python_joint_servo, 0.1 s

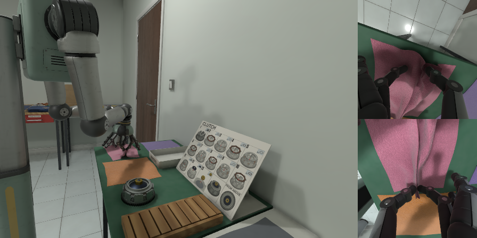R joints 8 -6 -46 86 6 -96 55, 393 80 54, 1 -1 -100, 97 -26 1, 0, tips 0 -10 144, 23 77 145, 0 7 145, -23 77 145. L joints -1 -2 14 93 -47 -91 -146, 439 253 19, 1 -1 -100, 100 0 1, 36, tips 0 26 145, 23 -102 130, 0 -28 147, -23 -103 129. Torso joints 905. Base. Camera -93 -880 458, 68 71 -19, 73 -68 7
right.servo_j([0.133, -0.111, -0.806, 1.496, 0.113, -1.668, 0.963])
right.gripper.move(0.000)
right.move_thumb(0.000, -0.010, 0.144)
right.move_index(0.023, 0.077, 0.145)
right.move_middle(0.000, 0.007, 0.145)
right.move_ring(-0.023, 0.077, 0.145)
left.servo_j([-0.011, -0.034, 0.243, 1.617, -0.827, -1.594, -2.554])
left.gripper.move(0.036)
left.move_thumb(0.000, 0.026, 0.145)
left.move_index(0.023, -0.102, 0.130)
left.move_middle(0.000, -0.028, 0.147)
left.move_ring(-0.023, -0.103, 0.129)
torso.move(0.905)
base.move(0.000, 0.000, 0.000)

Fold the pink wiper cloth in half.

right.servo_j([0.134, -0.112, -0.805, 1.495, 0.113, -1.669, 0.962])
right.move_thumb(0.000, -0.005, 0.142)
right.move_index(0.023, 0.078, 0.145)
right.move_middle(0.000, 0.000, 0.142)
left.servo_j([-0.014, -0.027, 0.235, 1.615, -0.824, -1.580, -2.549])
left.gripper.move(0.019)
left.move_thumb(0.000, 0.021, 0.145)
left.move_index(0.023, -0.103, 0.130)
left.move_middle(0.000, -0.027, 0.147)
left.move_ring(-0.023, -0.102, 0.130)
